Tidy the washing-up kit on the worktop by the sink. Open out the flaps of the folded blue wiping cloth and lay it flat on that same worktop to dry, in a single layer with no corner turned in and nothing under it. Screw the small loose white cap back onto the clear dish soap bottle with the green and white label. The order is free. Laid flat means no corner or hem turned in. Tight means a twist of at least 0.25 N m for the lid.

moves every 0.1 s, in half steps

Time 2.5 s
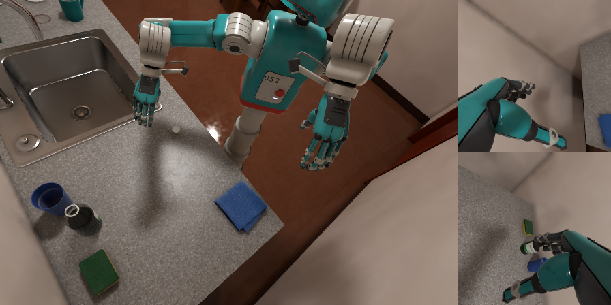C558 R480622344500600500489500401063t510492581i514569582m503570583r492570580l481569568e477613408 L549575301501600500511500599063t510508581i514431582m503430583r492430580l481431568e583567353

R503498504 L506502506
hold
Rr500493501l500499501
Ri501500500m501500500r500472496l501484505
Ri502500500r501460481l504464497
Rm501500500r502465465l505459479
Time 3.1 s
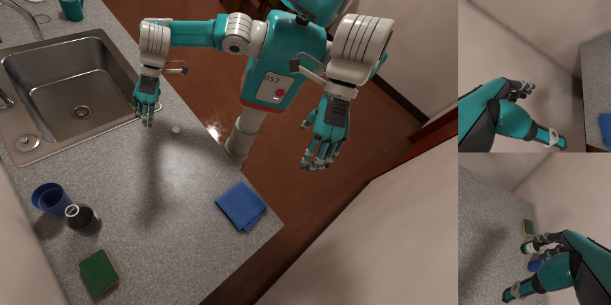C558 R480622344500600500489500401063t510492581i514569582m503570583r492552580l482560571e477613408 L549575301501600500511500599063t510508581i514431582m503430583r492430580l481431568e583567353

Rm501500500r502483468l504473470
Rr501496481l501492475
Rl500500489
Rt500502501i500499501m500499500r500500498l500501495
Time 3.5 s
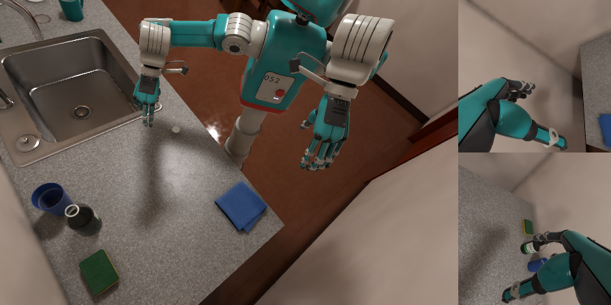C558 R480622344500600500489500401063t510492581i516569582m504570583r494526544l486526542e477613408 L549575301501600500511500599063t510508581i514431582m503430583r492430580l481431568e583567353

R510518519500498500500i500498501m500497500
R516548545500496500500t500501500m500499500
R522566564500494500500t500504500i500497500m500496500
R524570570500492500500t500505500m500495500
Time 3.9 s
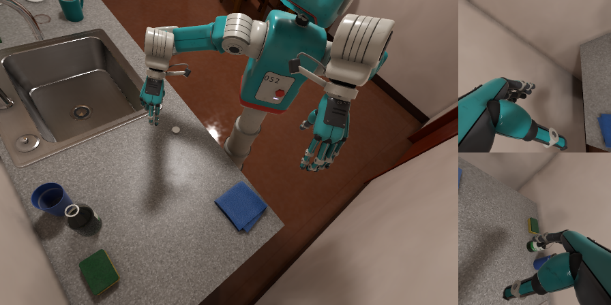C558 R482629350500600500491500400063t510494582i516567583m504568583r494526544l486526539e483624414 L549575300501600500511500599063t510508581i514431582m503430583r492430580l481431568e583567353

R525572568500492500500t500506500i500496500
R526572566500494500500t500503501i500499500m500499500
R524572565500494500500t500517500i499491501m500492500r500500499l500500499 L504502505
R521574562500492500500t500504500i500496500m500495500r500501500l500499500
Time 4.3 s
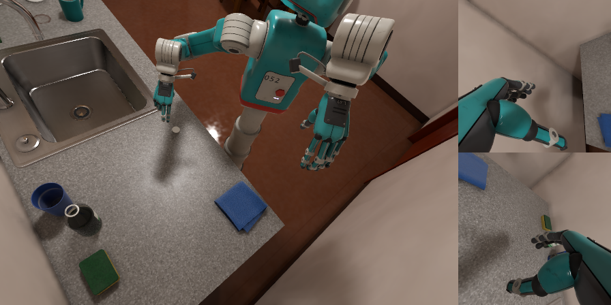C558 R487646365500600499497499400050t510502583i516562583m504563583r494526543l486526539e499635429 L549575301501600500511500599063t510508581i514431582m503430583r492430580l481431568e583567353

R520578556502494501500m500495500r500501500l500499500
R518582551502496501500t500497500r500500501l500500501
R516586543500496500500t500498500i500499500l500501500
R513590534500496500500t500499500
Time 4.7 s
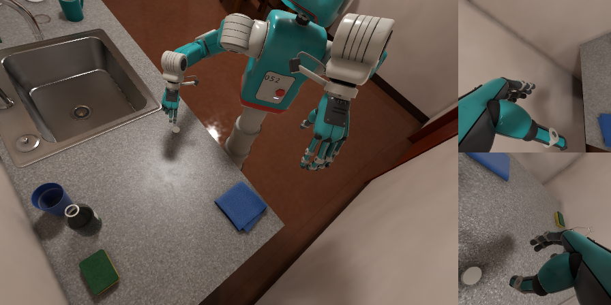C558 R491664376500600500500500400044t510505582i516559583m504558583r494527544l486526540e516636438 L549575301500600500511500599063t510508581i514431582m503430583r492430580l481431568e582567353

R511594531500496500500
R512594529
R510570524500498500500
R505530512
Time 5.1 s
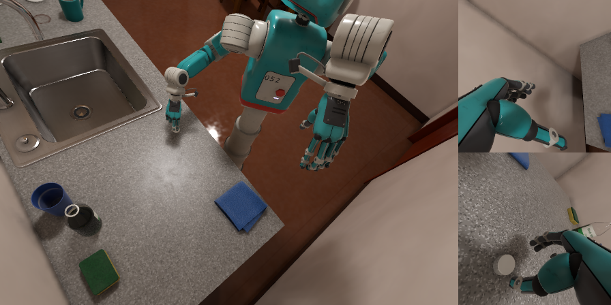C558 R493682381500600500503500400044t510504582i516558583m504558583r494526544l486526539e523637439 L549575301501600500511500599063t510508581i514431582m503430583r492430580l481431568e582567353

hold
R502498501
hold
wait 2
R504496502
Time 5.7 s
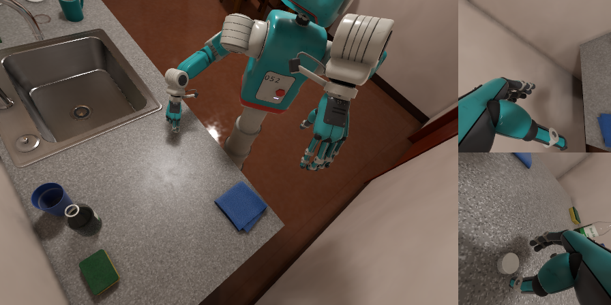C558 R493683381500600500503500400044t510504582i516558583m504558583r494526544l486526539e523637439 L549575301501600500511500599063t510508581i514431582m503430583r492430580l481431568e582567353

hold
R503498504
hold
hold
R502518501e492502498
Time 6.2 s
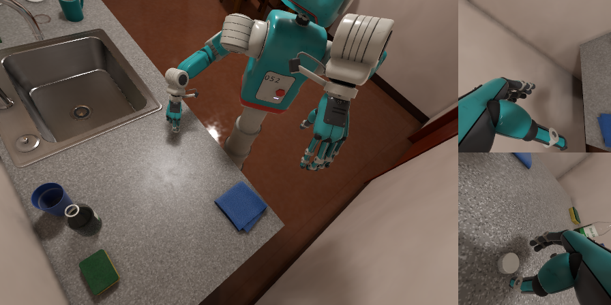C558 R493683382500600500503500400044t510504582i516558583m504558583r494526544l486526539e523637439 L549575301501600500511500599063t510508581i514431582m503430583r492430580l481431568e582567353

R502538501e484502496
R502548501e481500494
R502544501e479500493
R504526502e487500495
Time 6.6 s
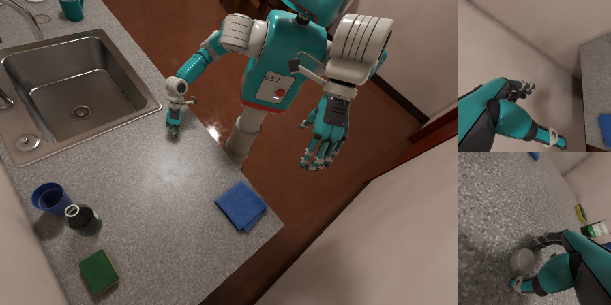C558 R493692381500600500503500400044t510504582i516558583m504558583r494526544l486526539e520637438 L549575301501600500511500599063t510508581i514431582m503430583r492430580l481431568e583567353

R504508502
hold
Rt500504500i500497500m500495500
hold
Rt500504500i500497500m500495500
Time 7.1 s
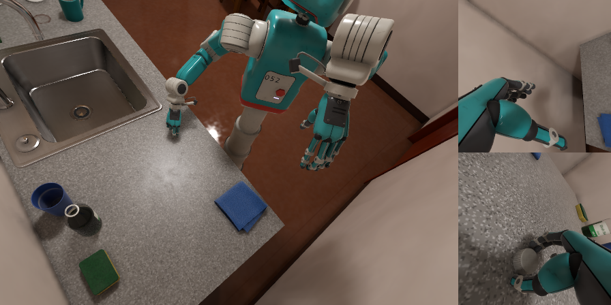C558 R493693381500600500503500400039t510506582i516556583m504554583r494526544l486526539e519637438 L549575301501600500511500599063t510508581i514431582m503430583r492430580l481431568e583567353

Rt500504500i500496500m500495500
Rt500504500m500495500
Rt500504500i500496500m500495500
Rt500504500i500495500m500495500
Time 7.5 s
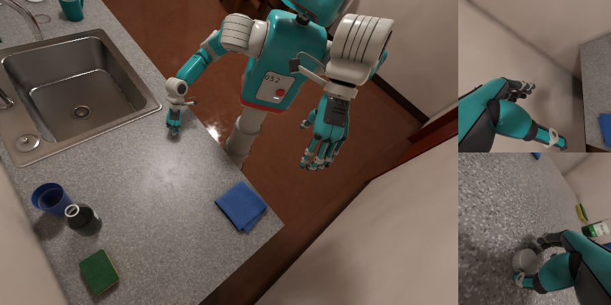C558 R493693381500600500503500400030t510511582i515552583m504549583r494526544l486526539e519637438 L549575301501600500511500599063t510508581i514431582m503430583r492430580l481431568e583567353

Rt500505500i500494500m500495500
Rt499500500i500493500m500499500
Ri500493500
Rt500506499i500497499m500496499
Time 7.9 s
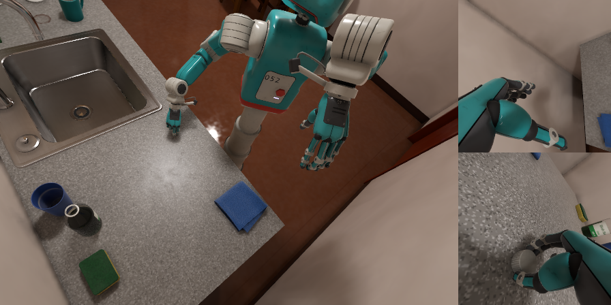C558 R493693381500600500503500400026t510511583i516547583m504547583r494526544l486526539e519637438 L549575301501600500511500599063t510508581i514431582m503430583r492430580l481431568e583567353

Rt502518496i499494498m500492497r500500498l500500499
Rt503523493i499493497m500490496l500500498
Rt503521494i499492497
Ri499491497r500500498l501500498
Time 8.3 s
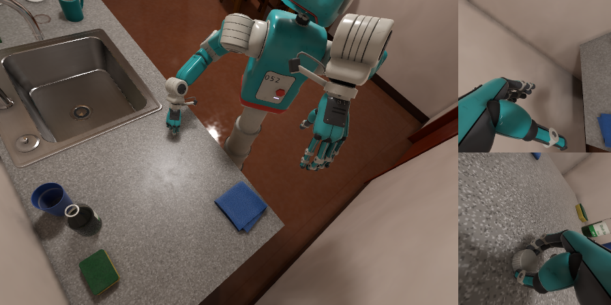C558 R493693381500600500503500400023t511513582i516546583m504546583r494526542l486526538e519637438 L549575301501600500511500599063t510508581i514431582m503430583r492430580l481431568e583567353

Rt501519495i499490497m499489496
Rr500500498l501500498
hold
hold
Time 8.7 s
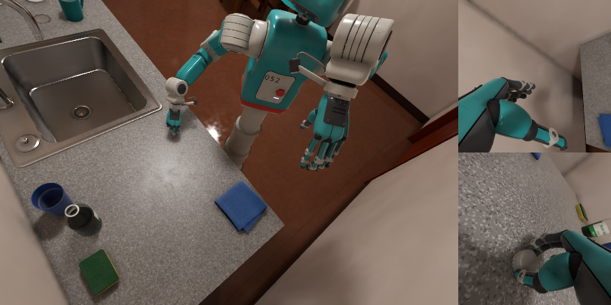C558 R493693381500600500503500400023t511513582i516545582m504546583r494526540l486526536e519637438 L549575301501600500511500599063t510508581i514431582m503430583r492430580l481431568e583567353

Ri498491498r500500498l500500498e479490505
R502500501e450470512
Re430456512
Re423452504
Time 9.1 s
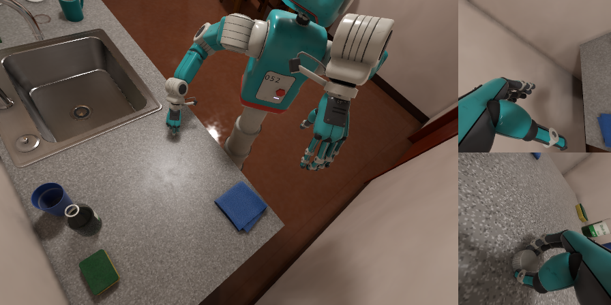C558 R493693381500600500503500400023t511513582i516545583m503546583r494526538l486526534e511632440 L549575301501600500511500599063t510508581i514431582m503430583r492430580l481431568e583567353

Re428454495
Re437460486
Re449468481
Re458472482
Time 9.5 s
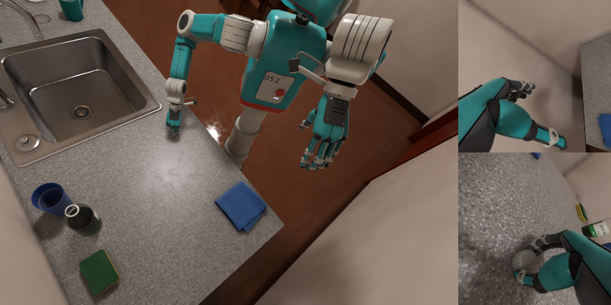C558 R493693381500600500503500400023t511513582i516545583m503546583r494526538l486526534e498623438 L549575301501600500511500599063t510508581i514431582m503430583r492430580l481431568e582567353

Re465478481
Re473484483
Re478486486
Re483490486
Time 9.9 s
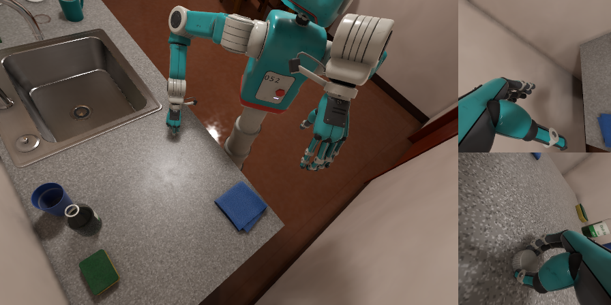C558 R493693381500600500503500400023t511513582i516545583m503546583r494526538l486526534e492619435 L549575301501600500511500599063t510508581i514431582m503430583r492430580l481431568e582567353

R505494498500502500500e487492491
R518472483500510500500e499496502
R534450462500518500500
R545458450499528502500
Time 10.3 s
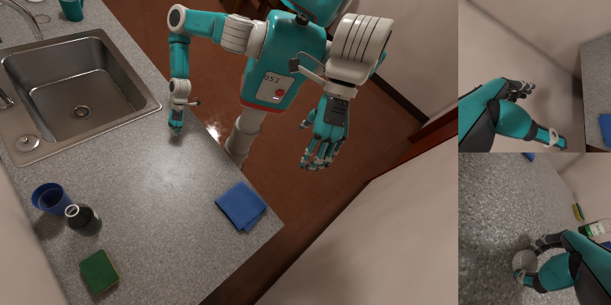C558 R496688377500600500496500400023t511513582i516545583m503546583r494526538l486526534e492619436 L549575301501600500511500599063t510508581i514431582m503430583r492430580l481431568e582567353

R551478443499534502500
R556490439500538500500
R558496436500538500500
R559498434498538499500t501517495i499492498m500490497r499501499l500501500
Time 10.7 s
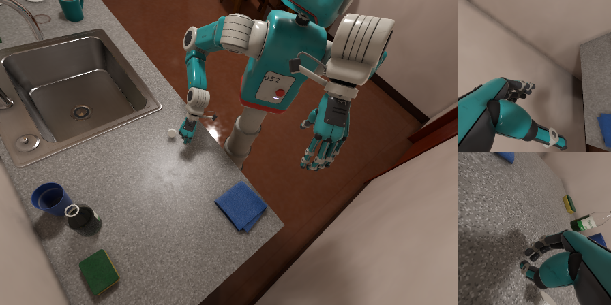C558 R507685364500600500470500405000t511528579i515538581m503538580r494526538l486526534e507636433 L549575301501600500511500599063t510508581i514431582m503430583r492430580l481431568e582567353

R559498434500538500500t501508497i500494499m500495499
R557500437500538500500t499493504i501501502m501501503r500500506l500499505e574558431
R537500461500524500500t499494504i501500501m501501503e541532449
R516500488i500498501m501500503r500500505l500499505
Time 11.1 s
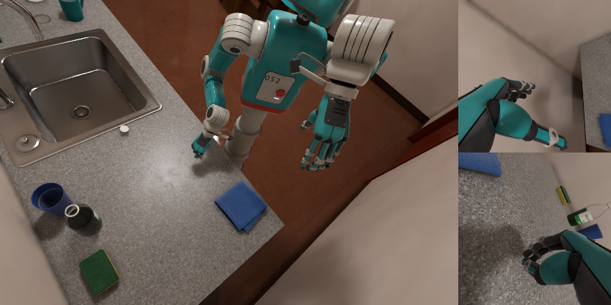C558 R517685351500600500448500415000t511527581i516537582m504536582r494526542l486525537e521648421 L550575300500600500511500599063t510508581i514431582m503430583r492430580l481431568e582567353

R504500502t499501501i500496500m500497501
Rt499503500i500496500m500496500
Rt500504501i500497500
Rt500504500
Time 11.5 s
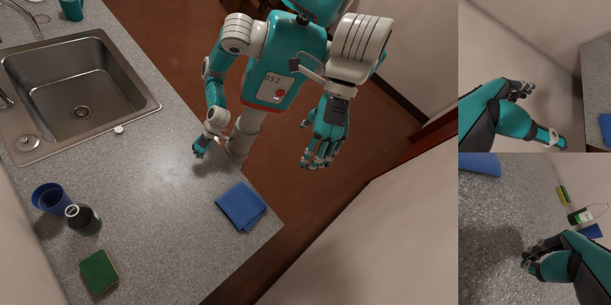C558 R518685351500600500448500415000t510527582i516534583m504533583r493527544l486526540e521648421 L549575301501600500511500599063t510508581i514431582m503430583r492430580l481431568e582567353

R494498503500502500500t501506498i499498499m499497498
R456492515500506500500t500502498i499500499m500500499
R417486528500510500500t500497499i500504499m500504499
R398484533500512500500t500487500i501513500m500514500
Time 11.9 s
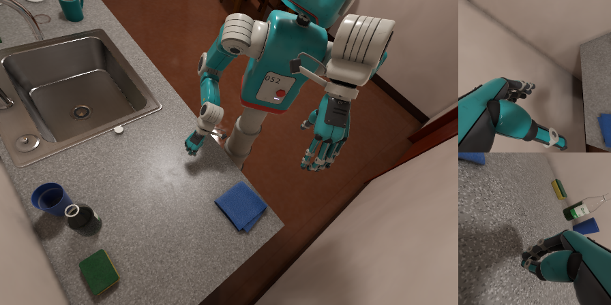C558 R509684354500600500444500417000t510527582i515534582m504534582r493527544l486526540e516646423 L550575301500600500511500599063t510508581i514431582m503430583r492430580l481431568e582567353

R396486532500514500500t500493500i501507500m500508500
R399488532499514502500t500483500i500516500m500516500
R399488532499514502500t500494500i499506500m500505500
R401492531500512500500t500488500i499512500m500512500
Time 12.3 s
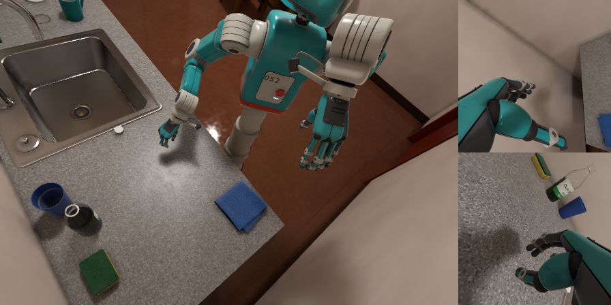C558 R486682361500600500436500423026t510513582i516549583m504549582r493527544l486526540e506640428 L549575301501600500511500599063t510508581i514431582m503430583r492430580l481431568e582567353

R401496531500512500500t500496500i500504500m500504500
R403500532499512502500t500493500i500507500m500507500e457468500
R406502531499512502500t500495500
R407506529500512500500
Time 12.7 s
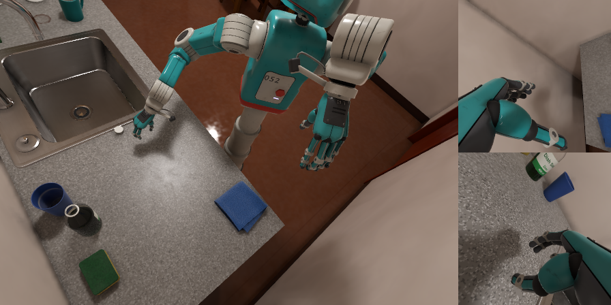C558 R465682367500600500430500429040t510506582i516556583m504556582r493527544l486526540e497633429 L549575301501600500511500599063t510508581i514431582m503430583r492430580l481431568e582567353

R407508529502512501500i500502500m500502500
R407508529501512503500
R415506527499512502500
R449502518
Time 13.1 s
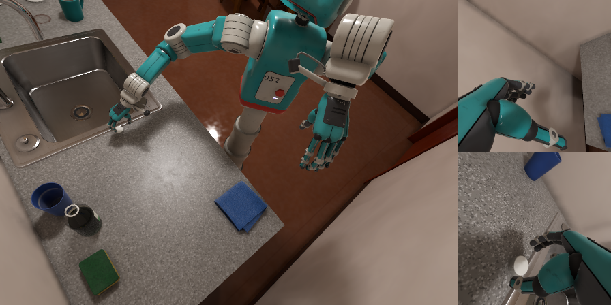C558 R445684373500600500424500435043t510504582i516558583m504558582r493527544l486526540e490628424 L549575301501600500511500599063t510508581i514431582m503430583r492430580l481431568e582567353

R484498509
hold
R505498503
hold
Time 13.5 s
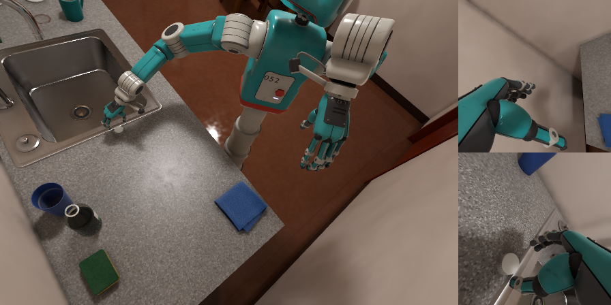C558 R443684374500600500423500436044t510504582i516558583m504558582r493527544l486526540e489627423 L549575301500600500511500599063t510508581i514431582m503430583r492430580l481431568e582567353

hold
hold
R505498503
hold
hold
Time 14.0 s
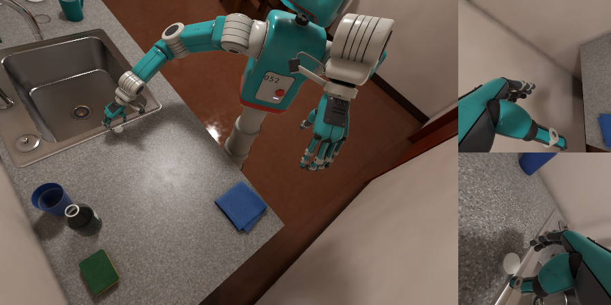C558 R443684374500600500423500436044t510504582i516558583m504558582r493527544l486526540e489627423 L549575301501600500511500599063t510508581i514431582m503430583r492430580l481431568e582567353

hold
R504516500
R503534499
R502542501
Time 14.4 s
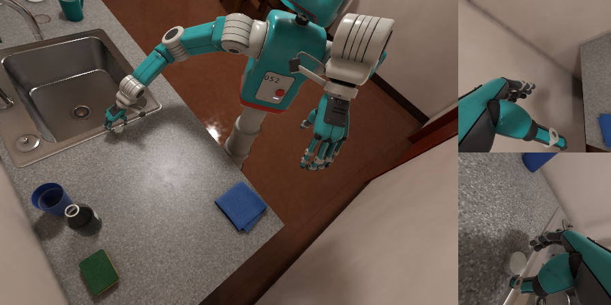C558 R443689374500600500423500436044t510504582i516558583m504558582r493527544l486526540e489629421 L549575301501600500511500599063t510508581i514431582m503430583r492430580l481431568e582567353

R502538501
R504522502
R504506502
hold
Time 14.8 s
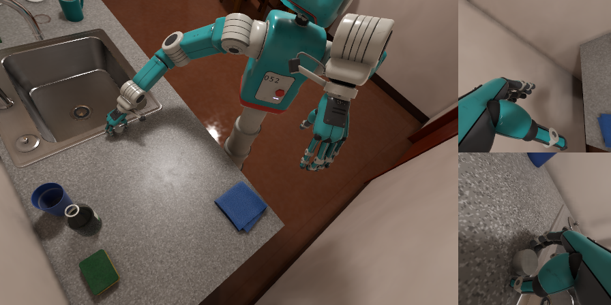C558 R443693373500600500423500436044t510504582i516558583m504558582r493527544l486526540e490632418 L549575301501600500511500599063t510508581i514431582m503430583r492430580l481431568e582567353

Rt500505500i500495500m500495500
hold
Rt500505500i500495500m500495500
Rt500505500i500495500m500495500
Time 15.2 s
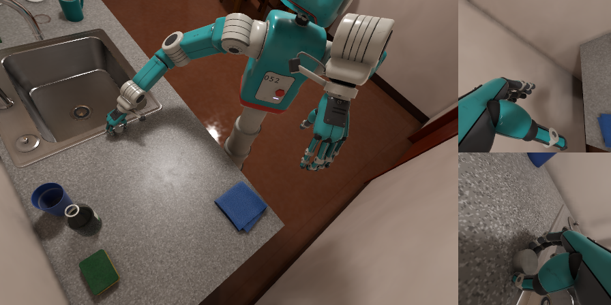C558 R443693373500600500423500436034t510509582i516553583m504553582r493527544l486526540e490632418 L549575301501600500511500599063t510508581i514431582m503430583r492430580l481431568e582567353

Rt500504500i500495500m500495500
Rt500504500i500495500m500495500
Rt500504500i500495500m500495500
Rt500499500i500495500m500495500
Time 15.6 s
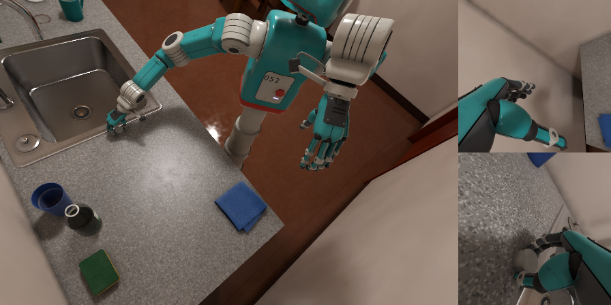C558 R443693373500600500423500436026t510512582i516547583m504548583r493527544l486526540e490632418 L549575301501600500511500599063t510508581i514431582m503430583r492430580l481431568e582567353

Ri500497500m500501500
Rt501512498i499496499m500496499r500500499l500500499
Rt502525493i499493498m499492497r500500498l500500498
Rt503531488i499488496m499487495l501500498
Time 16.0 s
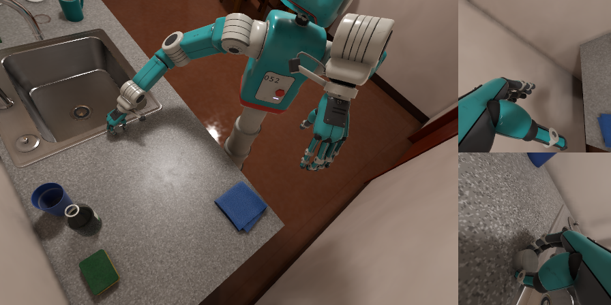C558 R443693373500600500423500436023t510514582i516547583m504547583r493527542l486526538e490632418 L549575301501600500511500599063t510508581i514431582m503430583r492430580l481431568e582567353

Rt503528489i499486495m499486494r500500498
Ri498484495m500484494r500500498l501500498
R504498502m500484493
Ri497486495r500500498
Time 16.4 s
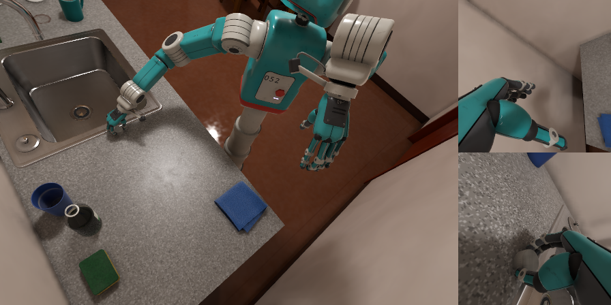C558 R443693373500600500423500436022t510514582i516545583m504547583r493527540l486526536e490632418 L549575301501600500511500599063t510508581i514431582m503430583r492430580l481431568e582567353

Rt501520493i498490497m500488496l500500498
R508494502r500500498
R523476494
R543456487m500489496l500501499
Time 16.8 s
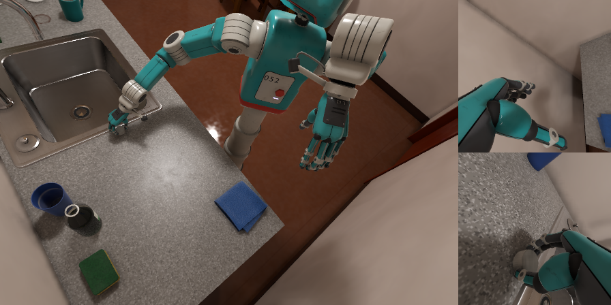C558 R446690372500600500423500436023t510514582i516546583m504547583r494526538l486526535e491632420 L549575301501600500511500599063t510508581i514431582m503430583r492430580l481431568e582567353

R562456481500500500500
R576470477t501523492i499489497m500488495r500501499
R586484471t502526490i499488496m499487494
R595494467500498500500l500501500
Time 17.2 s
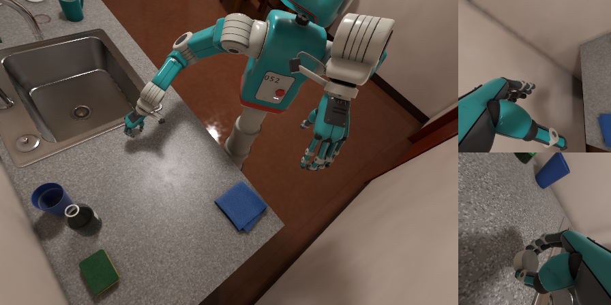C558 R462685367500600500423500436022t509514582i516545583m504547583r494527538l486527534e497635425 L549575301501600500511500599063t510508581i514431582m503430583r492430580l481431568e582567353

R598498466i498487496m499486494r500501499
R599500467t503527490
R599500467
R599500467500498500500e543530480
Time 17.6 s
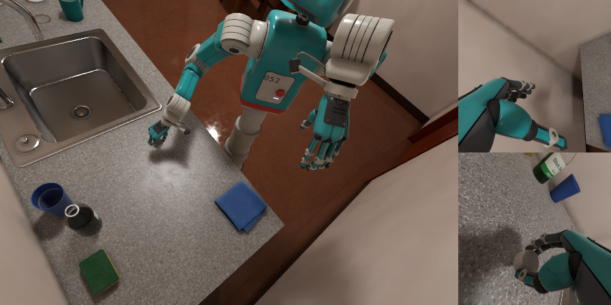C558 R480685360500600500424500435022t509514582i516545583m504547583r494528537l486527534e508643424 L549575301501600500511500599063t510508581i514431582m503430583r492430580l481431568e582567353

R599500467e543528475
R599502467
R600502466
R600500466498498499500e531520464
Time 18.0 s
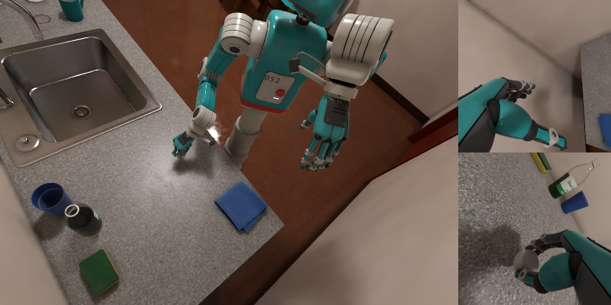C558 R504686351500600500424500435022t509514582i516545583m504547583r494528537l486527534e519649418 L549575301501600500511500599063t510508581i514431582m503430583r492430580l481431568e582567353

R597500468e511514463
R590506472500498500500t503528489m500485494e511512458
R574516476t504528488i498486495e510508460
R554528484e505506466
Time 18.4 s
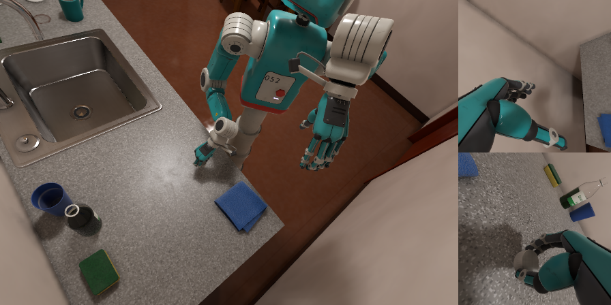C558 R521688345499600500425500434022t510514582i517545583m504547583r494528537l486527534e521651411 L549575301501600500511500599063t510508581i514431582m503430583r492430580l481431568e582567353

R532532492e497504476
R515530497e497502485
R506518501
hold
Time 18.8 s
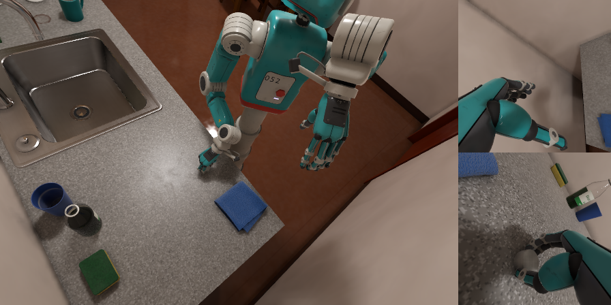C558 R523693344500600500425500434021t510514582i517545583m504547583r494528537l486527534e521652408 L549575301501600500511500599063t510508581i514431582m503430583r492430580l481431568e582567353

hold
Rt502520494i497490497m500488496
hold
hold
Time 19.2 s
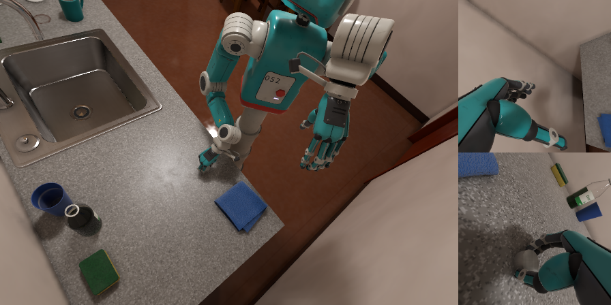C558 R523693344500600500425500434022t510514582i516545583m504547583r494528537l486527534e521652408 L549575301501600500511500599063t510508581i514431582m503430583r492430580l481431568e582567353

Rt502521493i498490497m500489496
R499500502
hold
hold
